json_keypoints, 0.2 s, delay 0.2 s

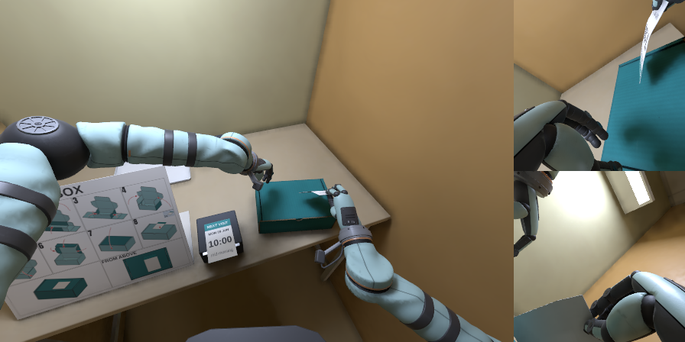R 443 -213 985, 86 -3 -52, 52 3 85, 0, tips 13 34 104, 18 43 105, 3 43 105. L 522 -36 944, 0 0 -100, -74 67 0, 28, tips 13 -19 105, 18 -60 106, 4 -60 105. Base. Head -2 40. Camera 126 -6 1401, 70 -2 -71, -3 -100 0
{"right": {"points": [340.6, -208.4, 1047.4, 438.1, -212.9, 976.9, 448.5, -212.2, 994.0], "thumb": [12.7, 34.2, 103.9], "index": [18.2, 43.5, 104.9], "middle": [3.5, 42.5, 105.1]}, "left": {"points": [522.4, -36.6, 1064.4, 504.7, -20.3, 944.5, 540.2, -52.5, 944.4], "thumb": [12.8, -19.0, 104.6], "index": [17.6, -59.6, 105.6], "middle": [3.5, -59.5, 105.2]}, "base": [0.0, 0.0, 0.000], "head": [-0.034, 0.695]}

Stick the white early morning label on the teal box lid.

{"right": {"points": [380.3, -114.3, 1024.4, 477.9, -145.0, 960.9, 487.5, -144.5, 978.8], "thumb": [13.4, 43.7, 100.0], "index": [17.5, 38.2, 102.8], "middle": [3.7, 38.5, 103.2]}, "left": {"points": [523.8, -34.7, 1063.9, 505.8, -18.5, 943.9, 541.5, -51.0, 943.8], "thumb": [13.5, -18.8, 104.6], "index": [17.6, -59.8, 105.6], "middle": [3.5, -60.1, 105.2]}}
